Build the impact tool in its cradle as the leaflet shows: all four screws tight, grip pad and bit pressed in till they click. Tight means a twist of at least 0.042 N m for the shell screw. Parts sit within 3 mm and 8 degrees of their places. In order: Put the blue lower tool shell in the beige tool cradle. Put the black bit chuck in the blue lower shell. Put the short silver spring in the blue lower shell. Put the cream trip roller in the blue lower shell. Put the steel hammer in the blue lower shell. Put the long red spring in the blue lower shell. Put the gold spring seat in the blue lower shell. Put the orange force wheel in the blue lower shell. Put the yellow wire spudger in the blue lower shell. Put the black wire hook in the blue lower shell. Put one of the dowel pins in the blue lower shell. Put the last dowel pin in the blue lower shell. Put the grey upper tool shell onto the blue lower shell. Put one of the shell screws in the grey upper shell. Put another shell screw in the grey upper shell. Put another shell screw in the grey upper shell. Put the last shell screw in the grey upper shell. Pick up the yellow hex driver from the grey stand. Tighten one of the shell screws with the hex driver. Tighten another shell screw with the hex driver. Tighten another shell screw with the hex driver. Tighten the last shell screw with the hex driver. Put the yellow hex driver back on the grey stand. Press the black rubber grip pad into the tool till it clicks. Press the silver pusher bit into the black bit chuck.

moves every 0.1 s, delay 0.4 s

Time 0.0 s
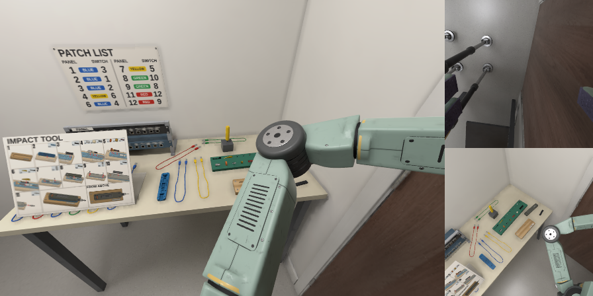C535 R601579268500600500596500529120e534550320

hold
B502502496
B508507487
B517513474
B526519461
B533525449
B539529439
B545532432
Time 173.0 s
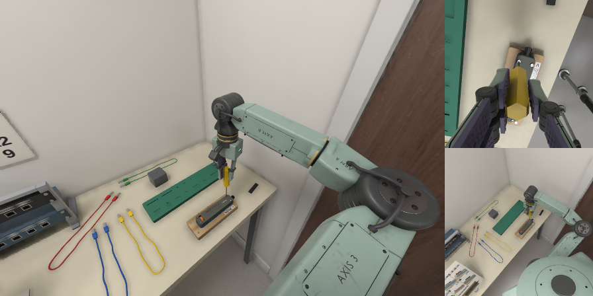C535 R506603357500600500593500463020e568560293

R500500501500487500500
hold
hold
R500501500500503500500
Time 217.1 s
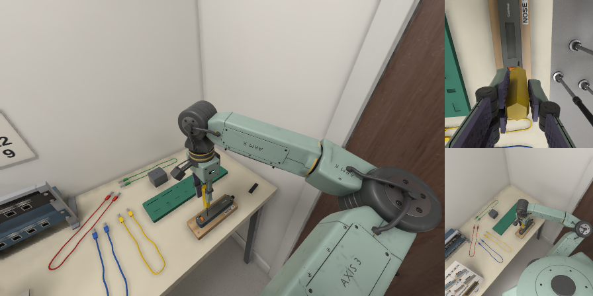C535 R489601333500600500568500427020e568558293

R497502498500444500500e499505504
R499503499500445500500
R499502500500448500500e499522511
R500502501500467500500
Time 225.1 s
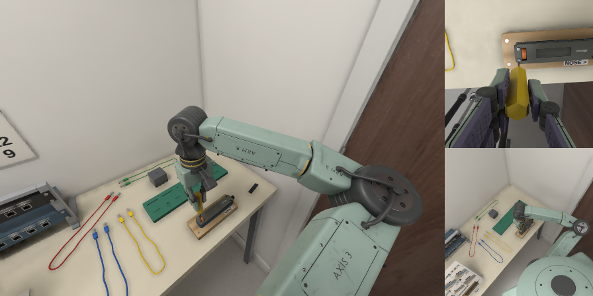C535 R484602329500600499569501572020e566563298

hold
R500501499500502500500
R500503499500506500500
R501504500500512500500e502494495
R500504500500519500500e502489493
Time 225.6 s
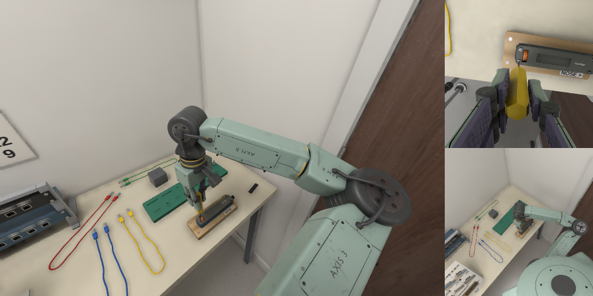C535 R484602330500600500565500576020e566563298

R500504500500534500500
R500504500500547499500
R500504500500554499500
R500504500500555499500
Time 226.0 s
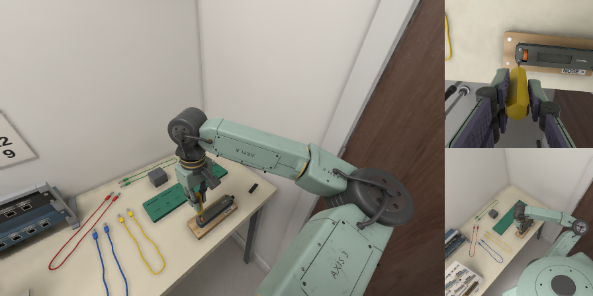C535 R484603329500600499572501570020e566562297

R501504500500556500500e499488493
R501504500500557500500e501499498
R501504500500556499500e500499500
R500504500500556499500e499501502
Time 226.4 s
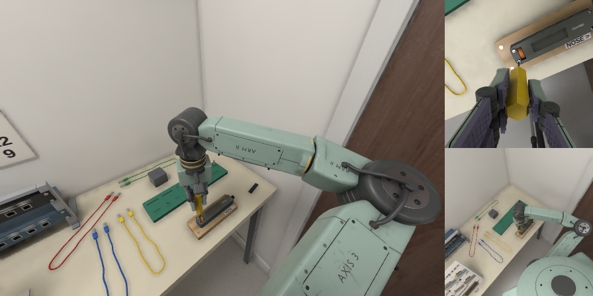C535 R484603330500600500600500506020e566551292

R500504500500556499500e499500501
R500504500499556500500e500501501
R500504500499557500500e500502501
R500504499500556500500e500499499
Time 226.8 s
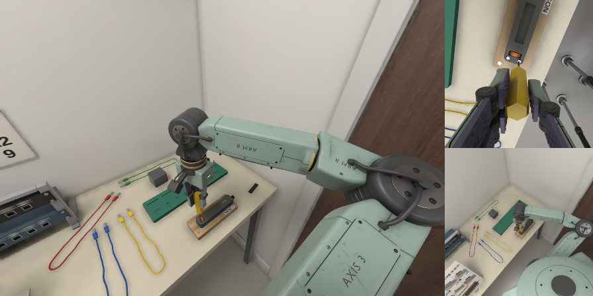C535 R484603330499600500573501432020e566551291

R500504499500555500500e500503501
R500504499499557500500e500501501
R500504500499557500500e500502502
R500502500500556500500e500502501
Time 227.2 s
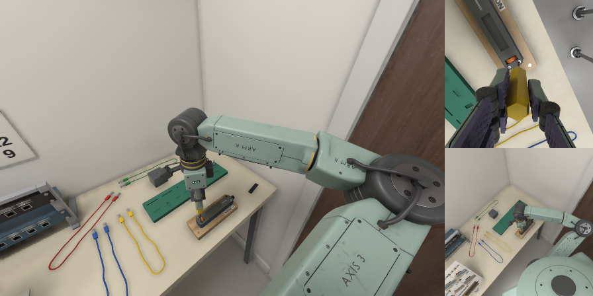C535 R484603330500600500501500400020e565550291

R500501500500556500500e500500500
R500501500500556500500e500501501
R500501500500555500500e500499500
R500501500500556500500e500500500
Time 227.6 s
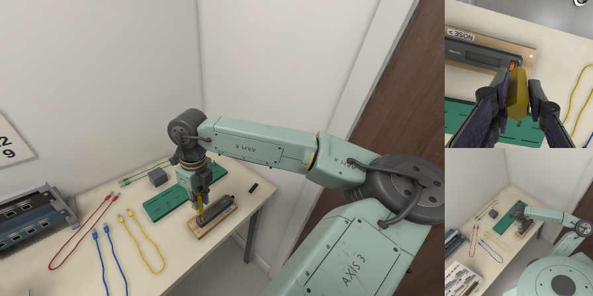C535 R484604329500600500436500424020e566550291

R500501500500555500500e500502501
R500501500500555500500e499499500
R500501500499556500500e500501501
R500501500500556500500e500499500
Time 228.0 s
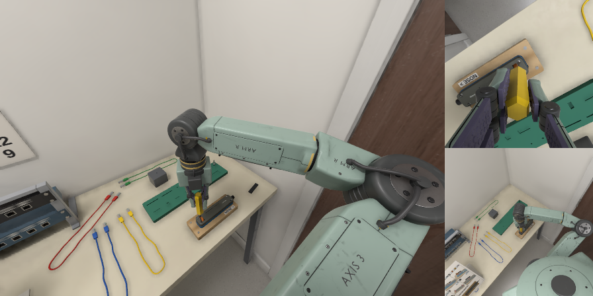C535 R484604329500600500400500505020e566551291

R500501500500554500500e499500501
R500501500500552500500
R500501500499533500500e499492496
R500501500500513500500
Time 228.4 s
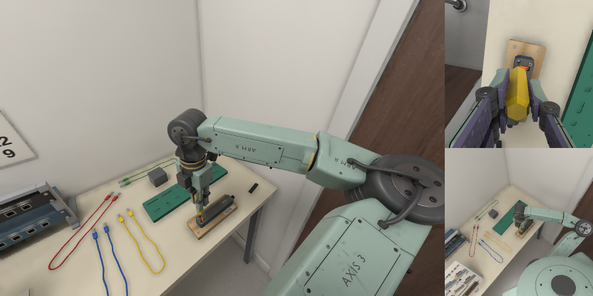C535 R484604329500600500435500576020e566551291

hold
hold
R500497500500498500500
R500493500500497500500
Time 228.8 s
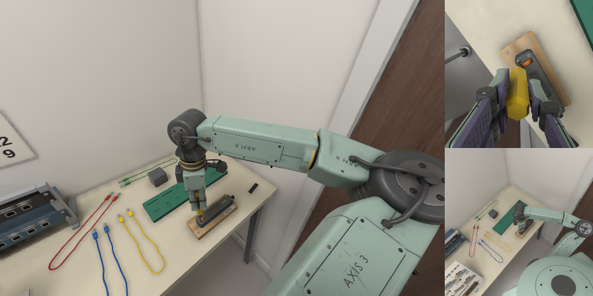C535 R484604330500600500487500599020e565548290

R500494500499495500500
R500498500499491500500
R500500500500473500500
R500500500501454500500
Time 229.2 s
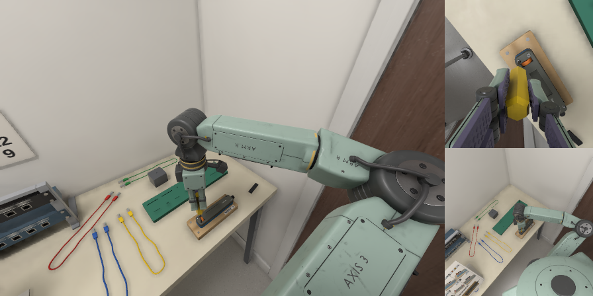C535 R484603329500600501488499599020e565548290

R500500500500445500500e502529515
R500500500500444500500e499519511
R499500500500443500500e499510506
R500500500500443499500e499499501
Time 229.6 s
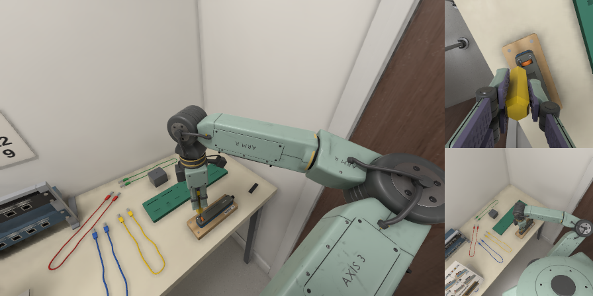C535 R484602329500600500460500592020e566550291

R500500500500443500500e499500501
R500500500500443500500e501499499
R500501500500443500500e501505502
R500500500500442500500e500502501
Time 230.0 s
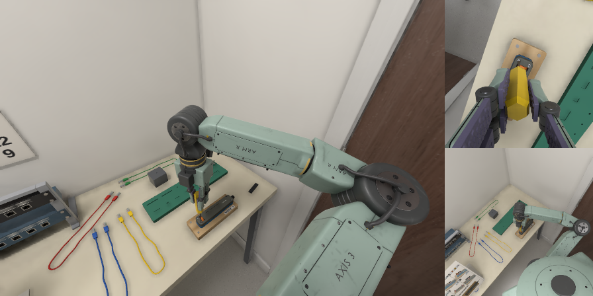C535 R484602329500600500406500534020e566558296

R500500500500444500500e500498499
R500500500500443500500e500500500
R500500500500443500500e500500500
R500500500500444500500e500501500
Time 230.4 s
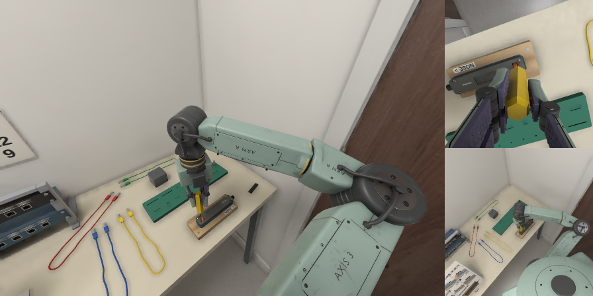C535 R484602329500600500412500453020e566559296

R500500500500443500500e500498499
R500500500500444500500e500498499
R501500500500443500500e500501500
R501500500500443500500e500499499
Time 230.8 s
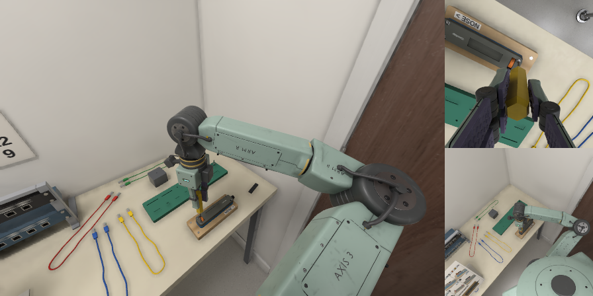C535 R484602329500600500485500401020e566559296

R500500500500442500500e500500500
R500500500500442500500e500499500
R500501500500443500500e500499499
R500500500500443500500e499501501
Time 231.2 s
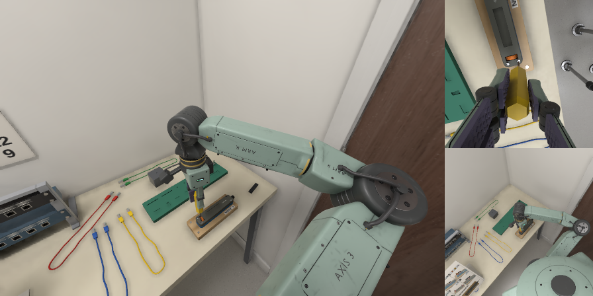C535 R484602329500600500553500415020e566559296

R500500500500444500500e500498499
R500500500500444500500e499504503
R500500500500443499500e500504503
R500500500500447500500e499505503
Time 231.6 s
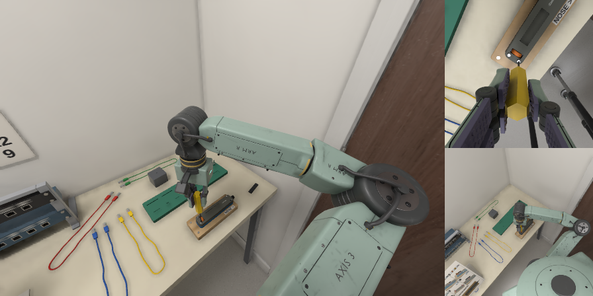C535 R484602329500600500599500484020e566558295

R500500500500465500500
hold
hold
hold
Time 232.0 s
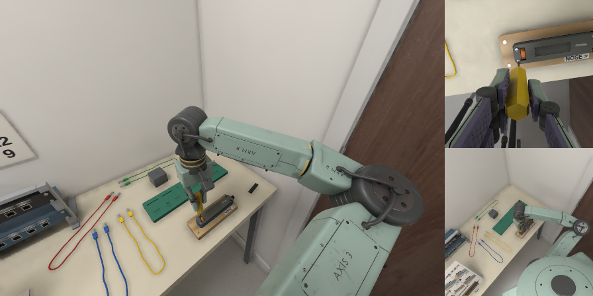C535 R484602329500600500574500567020e566560296

R500501500500502500500
R500503500500506500500
R500504500500512500500
R500504500500519500500
R500503500500534500500e500483491
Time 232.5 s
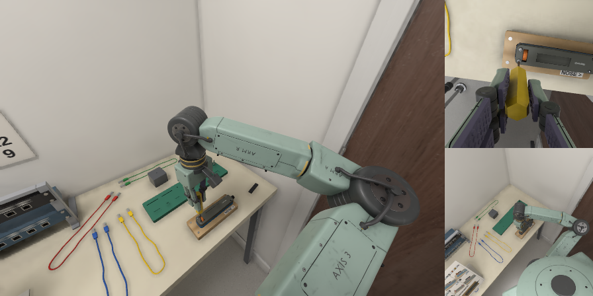C535 R484602329500600500565500576020e566561297

R500501500500547500500
R500501500500554500500
R500501500500556500500e499485493
R500501500500555500500e499493497
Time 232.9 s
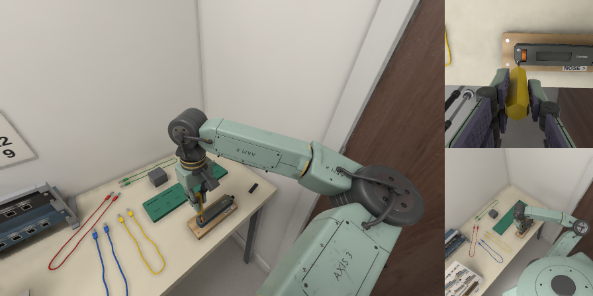C535 R484604329500600500577500563020e566560296

R500501500500555500500e500499499
R500501499500556500500e500502501
R500501500500556500500e500500500
R500501500500555500500e500501501
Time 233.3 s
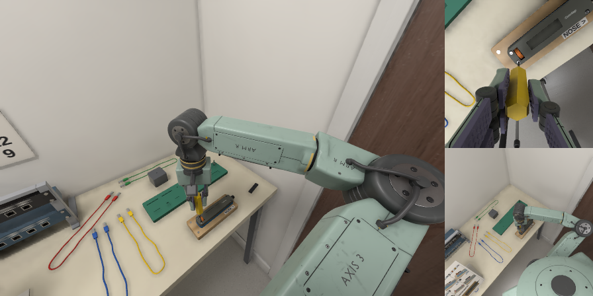C535 R484604330500600500600500495020e566551292

R500501500500556500500e500500500
R499501500500555500500e500500500
R499501500500557500500e500501501
R499501500500556500500e500499500
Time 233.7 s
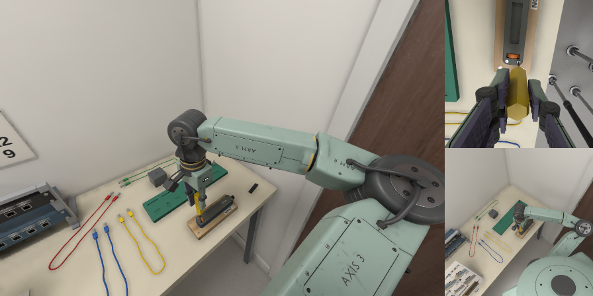C535 R484604329500600500565500424020e566551291

R500501500500556501500e500503501
R500501500500556501500e501501499
R500501500500556500500e501501500
R500501500500556500500e500502501
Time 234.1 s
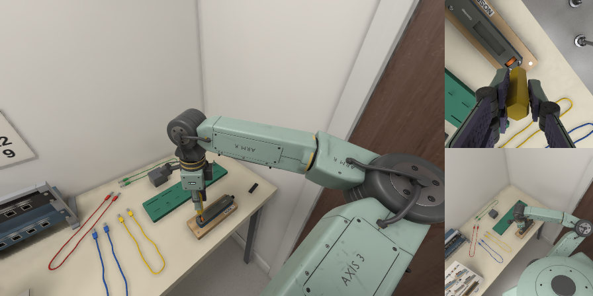C535 R484604329500600500480500402020e565550292

R500501500500557500500e500499500
R500501501500556501500e499501501
R500501501500555500500e500500500
R500501500500555500500e500501500
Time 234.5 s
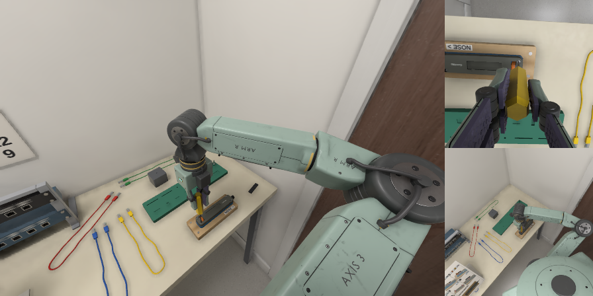C535 R484604329500600500421500438020e565550292

R500501500500556500500e501502501
R500501500500556500500e500499500
R500501500500556500500e500502501
R500501500500556500500e500495497
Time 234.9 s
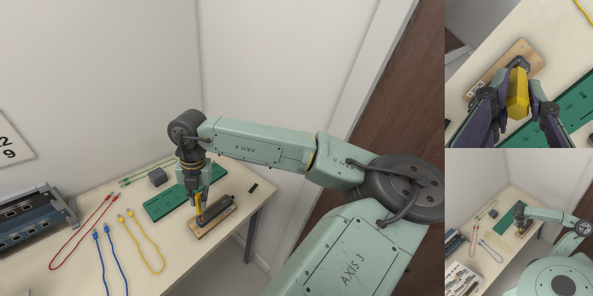C535 R484604330500600500401500516020e565550292

R500501500500552501500
R500501500500533501500
R500501500500513500500
hold
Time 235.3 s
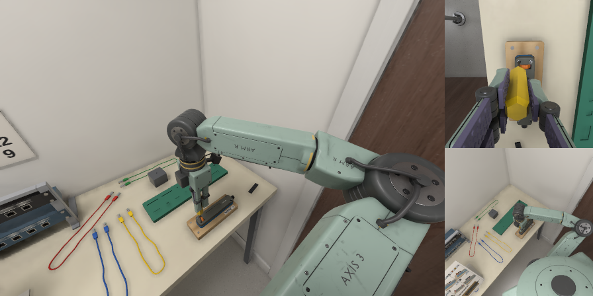C535 R484604330500600500444500583020e565551292

hold
R500497500500498500500
R500493500500497500500
R500494500500495500500
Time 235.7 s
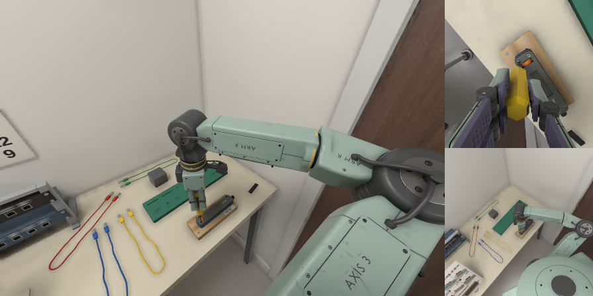C535 R484604330500600500491500600020e565546289

R500497500500491500500
R500500501500473500500
R500500501500454500500e503526514
R499500500500445500500
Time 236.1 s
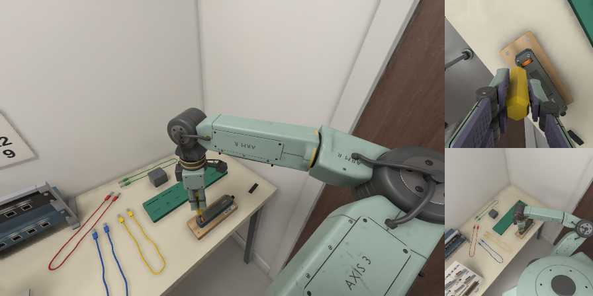C535 R484603329500600500489500599020e565546289

R499500500500444499500
R500500500500443499500e499512508
R500501500500444500500e500506503
R500501499500444500500e501502500
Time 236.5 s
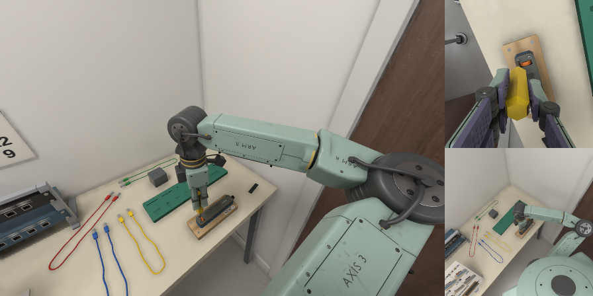C535 R484602330500600500453500588020e566551292

R500500499500443500500e500505502
R500500500500443500500e500502501
R500500500500444500500e500498499
R500500500500443500500e500500500
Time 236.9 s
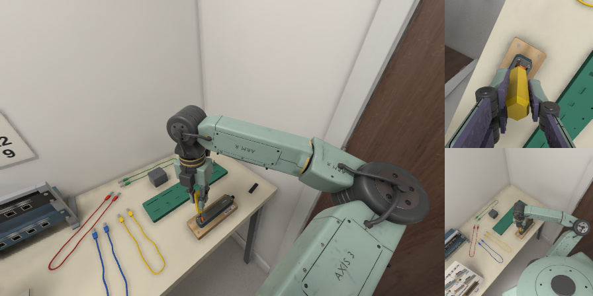C535 R484602330500600500403500525020e566558296

R500500499500443500500e500499499
R500500500500443500500e500500500
R500500500500442500500e500499500
R500500500500442500500e500498499
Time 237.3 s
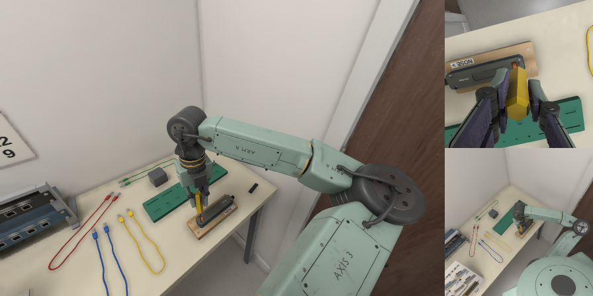C535 R484602329500600500416500446020e566559296

R501500500500444500500e500501500
R501500500500444500500e500499499
R500500500500443500500e500500500
R500500500500444500500e499499500
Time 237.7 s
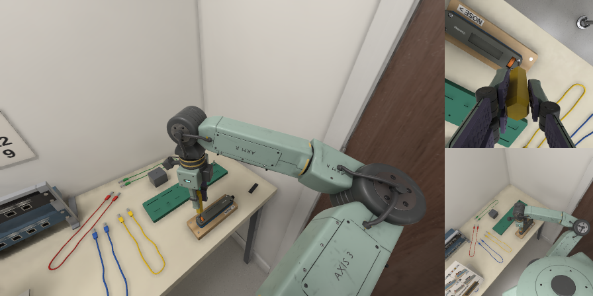C535 R484602329500600500484500401020e566559296

R500500500500443500500e500498499
R501500500500443500500e500501500
R500500500500443500500e500498499
R500501500500443500500e500504502
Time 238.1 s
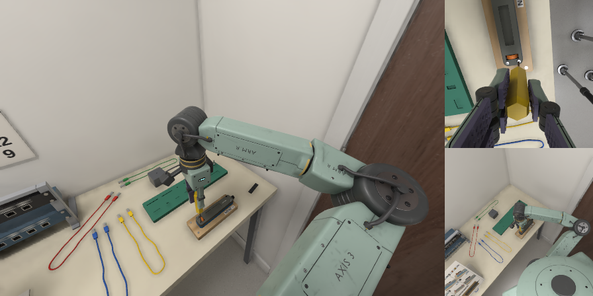C535 R484602329500600500569500428020e566559296

R500500500500443499500e500500501
R500500500500443500500e499507504
R500500501500447500500
R500500501500467500500
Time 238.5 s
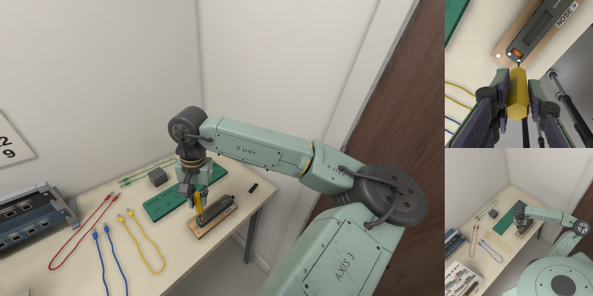C535 R484602329500600500600500492020e566559295

R500500500500487500500
hold
hold
R500502500500503500500
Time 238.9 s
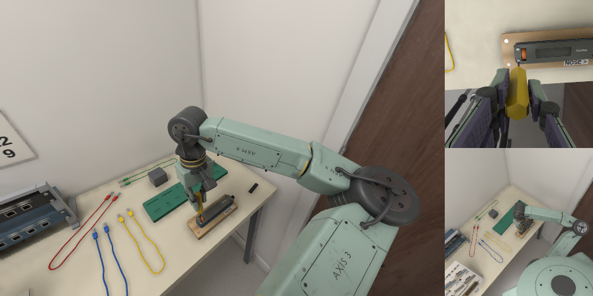C535 R484603329500600500575500567020e566562298

R499503500500506500500
R500503500500511500500
R500504500500519500500
R500504500500534500500e502484491
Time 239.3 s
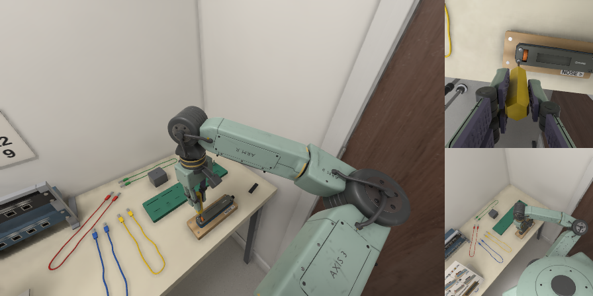C535 R484603329500600500566500575020e566564298

R500504499500547499500e501475488
R500504499500555500500e500474486
R500504499500555500500e498474486
R500504500500556500500e499487493
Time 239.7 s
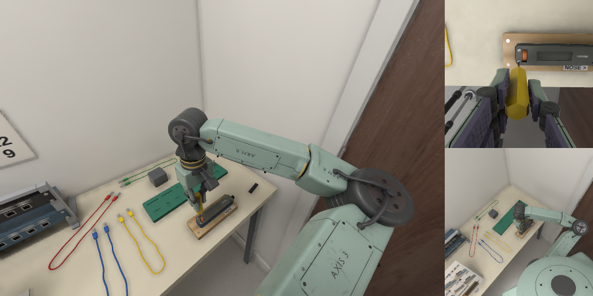C535 R484603330500600500578501562020e566563298

R500504500499557500500e499495498
R500504500499556500500e500501501
R500504499499557500500e501503501
R500504499499556500500e500500500
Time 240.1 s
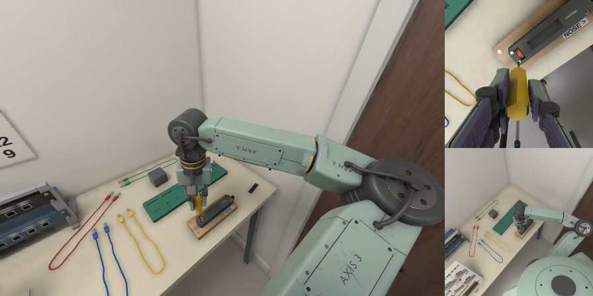C535 R484603329499600501600501495020e566552292

R500504499499556500500e500503502
R500504499499556500500e500501501
R500504499499555500500e500502501
R500504499499555500500e500503502
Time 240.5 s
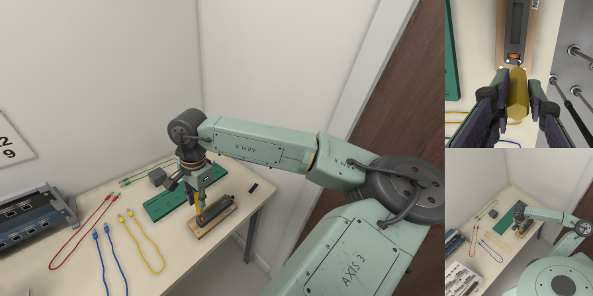C535 R484603329500600501557501418020e566551291

R500504499499556500500e499500501
R499504499499556500500e499499501
R499504499499556501500e499497498
R499504499499555501500e500502501
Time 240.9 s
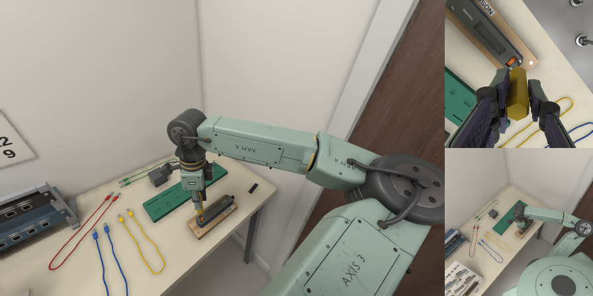C535 R484604330500600501490501401020e566551291

R500501500499556501500e500501500
R500501500500556500500e500501501
R500501500500555500500e500502501
R500501500500556500500e500499500
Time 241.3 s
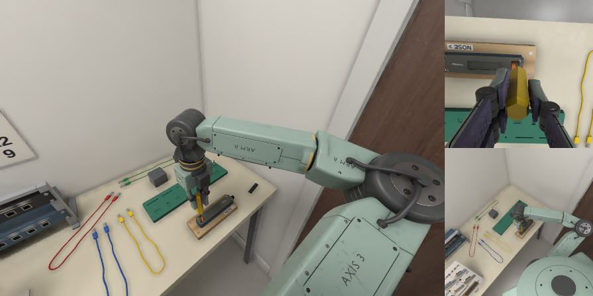C535 R484604329500600501421501439020e565550291

R500501500499555500500e500502502
R500501500499555500500e501500500
R500501500500556500500e501501500
R500501500500556500500e501496497
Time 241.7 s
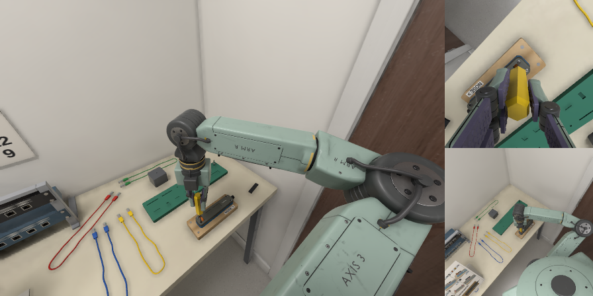C535 R484604329500600501401500515020e565550291

R500501500500552500500e500498499
R500501500499534500500
hold
R500501500500502500500e501503501
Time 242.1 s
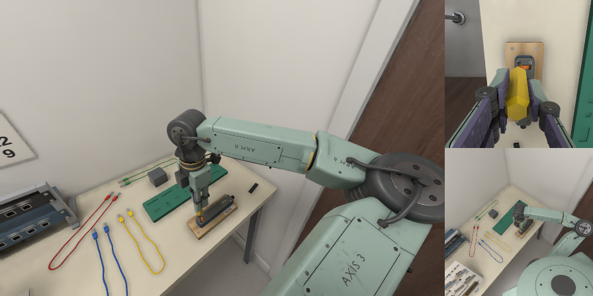C535 R484604329500600500443500582020e565550291

hold
hold
R500497500500498500500
R500493500500497500500
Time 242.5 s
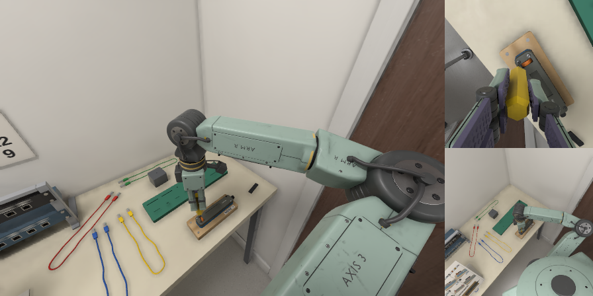C535 R484604329500600500489500599020e565549291

R500494500499495500500
R500497500500490500500
R500500500500473500500
R500500500500455500500
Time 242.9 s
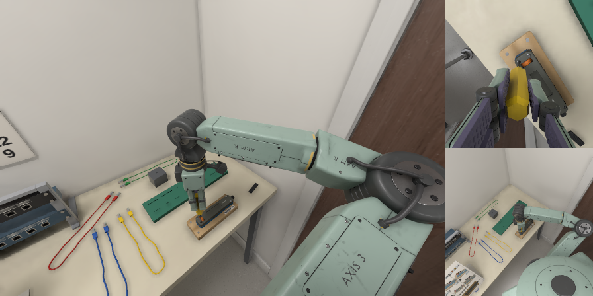C535 R484603329500600500488500599020e565549291

R500500500500445500500
R499500500500444500500e500514508
R499501500500443500500e500507504
R500501500500443500500e500502501
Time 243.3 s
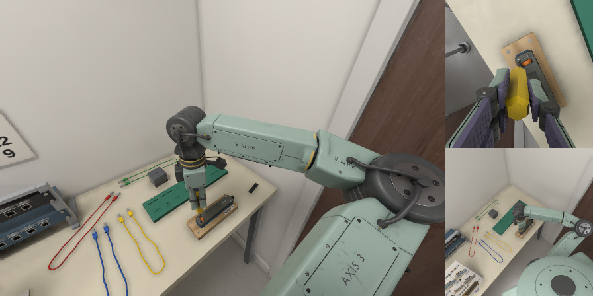C535 R484602329500600500470500595020e566551292

R500500500500442500500e500498499
R500500499500444500500e500500500
R500500499500443500500e500499499
R500500500500444500500e500504502
